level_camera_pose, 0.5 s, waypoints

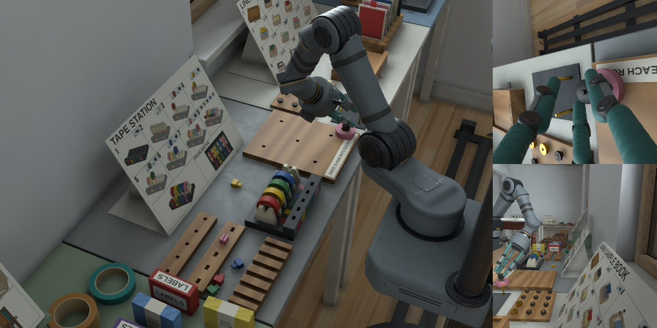R 287 1149 1483, 59 70 39, 19 35 -92, 36. Base. Camera 1232, -1 67 74, 100 1 0
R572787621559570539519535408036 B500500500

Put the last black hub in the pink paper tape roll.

R571788621558571540519536409026
